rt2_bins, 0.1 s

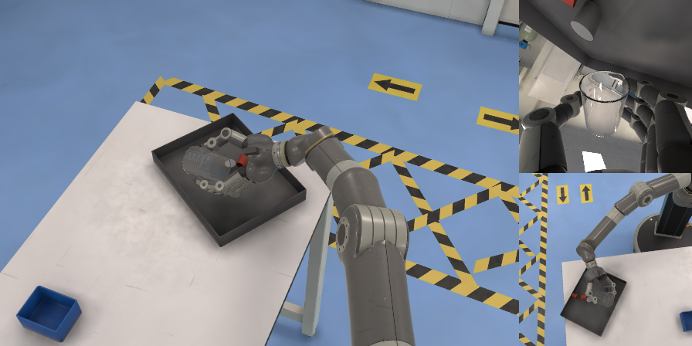R 785 -416 97, 81 46 -37, -59 69 -42, 62, tips 0 -46 176, 30 37 178, 0 39 178, -30 39 178. Camera 64 260 1196, 42 -50 -75, -77 -63 -1

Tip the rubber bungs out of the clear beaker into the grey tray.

0 128 128 130 119 125 132 175 128 128 128 128 128 128 128 128 128 128 128 128
